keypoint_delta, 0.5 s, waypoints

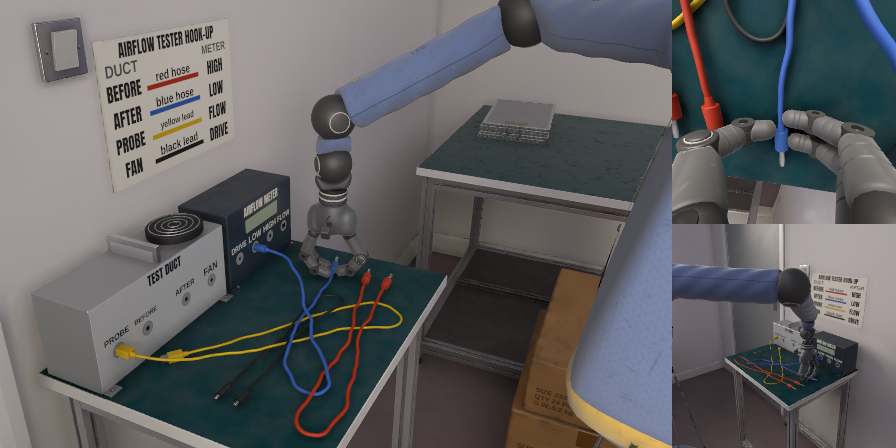R -1 681 1215, -1 100 6, -97 -2 25, 10, tips 0 -21 159, 15 7 161, -15 16 160. Camera 685, 1 42 91, 100 -1 0

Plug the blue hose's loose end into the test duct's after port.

R499491499490500502510501497t500517492i500489493m500488494
